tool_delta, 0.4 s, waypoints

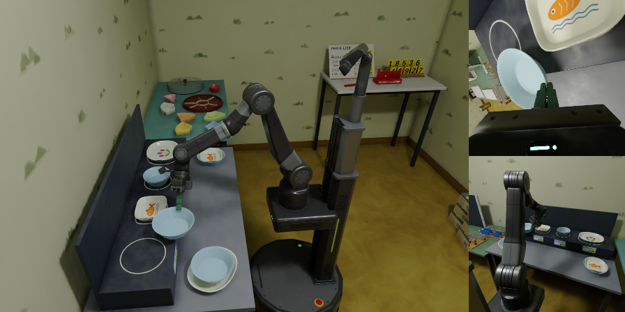R -236 888 1005, -8 87 -49, 14 50 85, 2. Base. Camera 1055, -1 54 84, 100 1 0

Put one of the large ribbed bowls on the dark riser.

R549428542501504507498 B500500500
